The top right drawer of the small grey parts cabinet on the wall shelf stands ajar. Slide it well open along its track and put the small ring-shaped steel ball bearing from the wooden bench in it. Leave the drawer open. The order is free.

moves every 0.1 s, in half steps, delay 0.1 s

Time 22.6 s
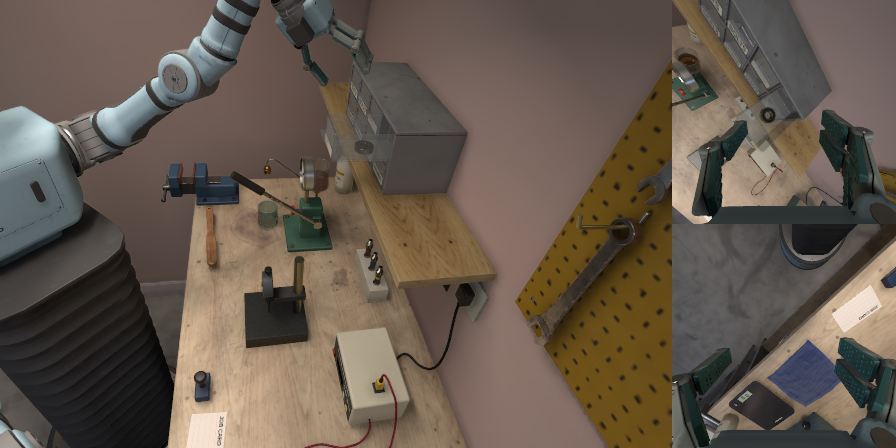C542 R426679283500600500556500583120e379640315 L507571439564575517575445462090e437577431

hold
hold
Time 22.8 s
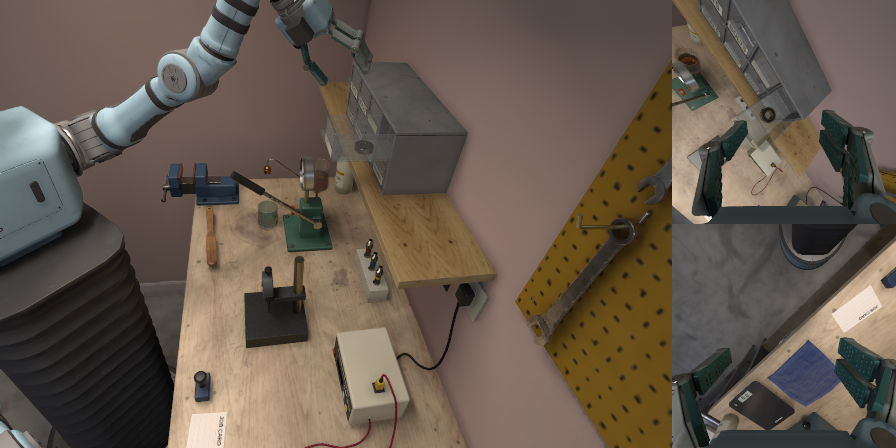C542 R426679283500600500556500583120e379640315 L507571439564575517575445462090e437577431

hold
hold
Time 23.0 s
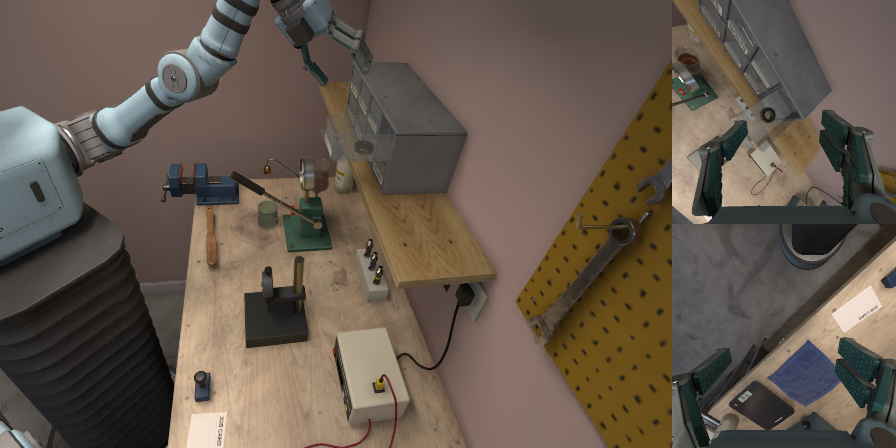C542 R426679283500600500556500583120e379640315 L507571439564575517575445462090e437577431

hold
hold
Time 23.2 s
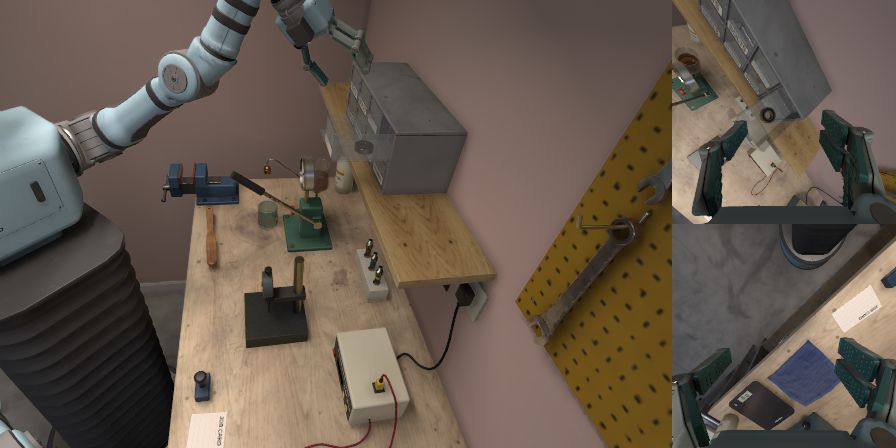C542 R426679283500600500556500583120e379640315 L507571439564575517575445462090e437577431

hold
